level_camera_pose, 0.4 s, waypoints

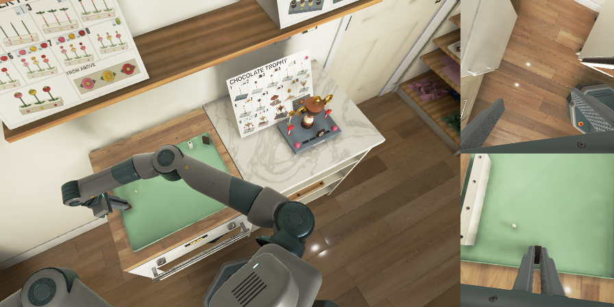R -459 1136 345, 28 95 14, 43 0 -90, 11. L -662 993 -235, 0 100 0, 52 0 85, 128. Base. Camera 2063, -1 89 46, 100 2 0
R385784336528595514543500410011 L334748191500600500552500585128 B500500500

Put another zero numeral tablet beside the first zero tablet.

R387778337528595514543500410008 L335748191500600500552500585128
